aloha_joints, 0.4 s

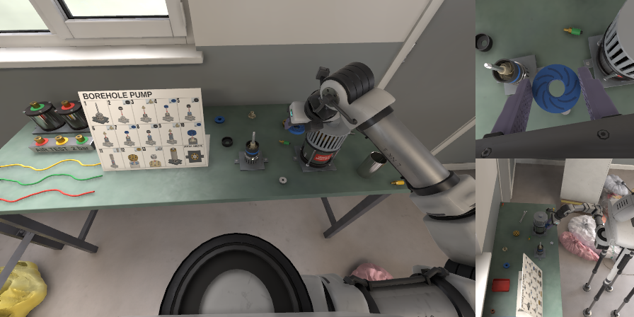R joints 94 88 -65 127 -93 81 28, 665 -187 244, 55 4 -83, 8 -100 0, 51. Torso joints 611. Base. Camera 246 0 597, 63 -1 -77, -2 -100 0
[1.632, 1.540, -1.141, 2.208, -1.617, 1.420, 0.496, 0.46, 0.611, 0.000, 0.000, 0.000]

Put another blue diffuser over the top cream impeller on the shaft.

[1.633, 1.539, -1.140, 2.206, -1.615, 1.420, 0.493, 0.37, 0.611, -0.010, 0.010, 0.037]
